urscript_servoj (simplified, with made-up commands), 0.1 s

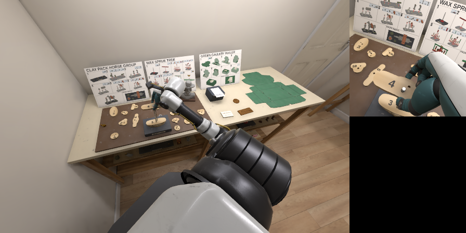R joints 6 37 127 30 -83 60, 470 -313 227, 21 39 -90, 87 -49 0, 24, tips 14 19 125, 15 73 125, 6 44 67, -10 42 60, -22 41 54. Torso joints 446. Base. Head -45 50. Camera 45 -60 694, 45 -45 -77, -71 -71 0
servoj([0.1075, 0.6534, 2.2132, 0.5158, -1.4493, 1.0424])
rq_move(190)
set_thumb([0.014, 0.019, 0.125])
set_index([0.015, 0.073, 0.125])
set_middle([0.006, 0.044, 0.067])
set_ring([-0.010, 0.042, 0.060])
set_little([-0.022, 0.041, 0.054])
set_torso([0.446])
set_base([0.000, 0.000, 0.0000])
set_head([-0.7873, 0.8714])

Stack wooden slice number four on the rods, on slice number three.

servoj([0.0933, 0.6508, 2.2034, 0.5108, -1.4281, 1.0379])
rq_move(231)
set_thumb([0.015, 0.024, 0.124])
set_index([0.015, 0.068, 0.124])
set_middle([0.006, 0.044, 0.068])
set_little([-0.021, 0.041, 0.054])
set_base([0.000, 0.000, -0.0001])
set_head([-0.7857, 0.8716])
